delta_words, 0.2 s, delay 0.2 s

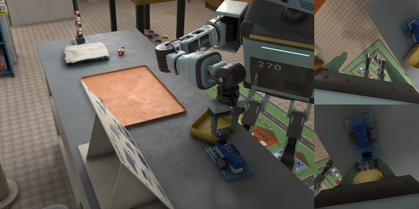R 224 689 895, 0 100 0, -94 0 -33, 63. L 543 545 837, 0 100 0, -89 0 46, 110. Base. Camera 780, 0 55 84, 100 0 0

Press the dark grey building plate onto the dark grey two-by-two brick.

R left 4 down 6 tipaway 0 close 18 B500500500
